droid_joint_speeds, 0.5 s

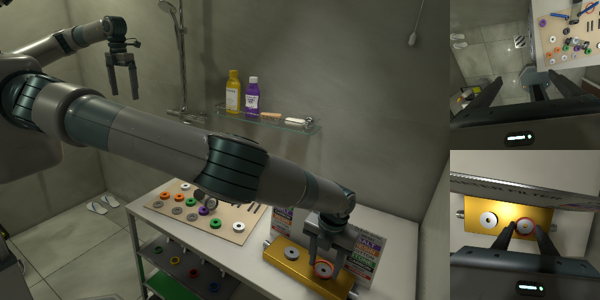R joints 54 82 -84 66 101 -53 -14, 454 -790 63, 14 -1 -99, -11 -99 -1, 57. L joints 105 31 -81 116 -71 99 -93, 490 103 445, 0 0 -100, 0 -100 0, 128. Torso joints 820. Base. Camera -158 -860 678, 75 52 -41, 57 -82 1

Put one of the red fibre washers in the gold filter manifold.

[0.00, -0.06, 0.00, -0.08, -0.01, -0.04, -0.02, 0.60, 0.00, 0.00, 0.00, 0.00, 0.00, 0.00, 0.00, 0.00, 0.000, 0.000, 0.000, 0.000]
